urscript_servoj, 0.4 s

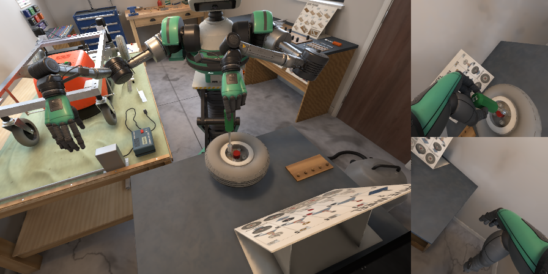R joints 64 52 -23 66 72 -87 -29, 584 -436 281, 0 0 -100, 89 46 0, 95, tips 15 -8 124, 21 102 126, 4 102 125, -12 103 122, -27 100 104. L joints 83 33 -67 115 47 -102 72, 485 56 290, 8 3 -100, -99 -8 -8, 14, tips 14 -26 124, 15 -65 125, 7 -45 62, -10 -43 56, -22 -42 51. Torso joints 320. Base. Camera 1016 50 690, -72 -11 -69, -8 99 -7
servoj([1.1200, 0.9002, -0.3980, 1.1567, 1.2485, -1.5163, -0.5073]) # right
rq_move(2) # right
set_thumb([0.015, -0.008, 0.124]) # right
set_index([0.021, 0.102, 0.126]) # right
set_middle([0.004, 0.102, 0.125]) # right
set_ring([-0.012, 0.103, 0.122]) # right
set_little([-0.027, 0.100, 0.104]) # right
servoj([1.4425, 0.5792, -1.1629, 2.0148, 0.8129, -1.7809, 1.2612]) # left
rq_move(217) # left
set_thumb([0.014, -0.026, 0.124]) # left
set_index([0.015, -0.065, 0.125]) # left
set_middle([0.007, -0.045, 0.062]) # left
set_ring([-0.010, -0.043, 0.056]) # left
set_little([-0.022, -0.042, 0.051]) # left
set_torso([0.320])
set_base([0.000, 0.000, 0.0000])

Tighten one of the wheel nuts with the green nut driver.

servoj([1.1190, 0.9011, -0.3971, 1.1569, 1.2495, -1.5160, -0.5079]) # right
set_thumb([0.015, -0.009, 0.124]) # right
set_index([0.021, 0.102, 0.125]) # right
set_little([-0.028, 0.102, 0.104]) # right
servoj([1.4442, 0.5945, -1.1537, 2.0029, 0.8181, -1.7745, 1.2427]) # left
rq_move(255) # left
set_thumb([0.015, -0.040, 0.120]) # left
set_index([0.017, -0.052, 0.121]) # left
set_ring([-0.010, -0.043, 0.055]) # left
set_little([-0.021, -0.041, 0.052]) # left
set_base([0.000, 0.000, -0.0003])
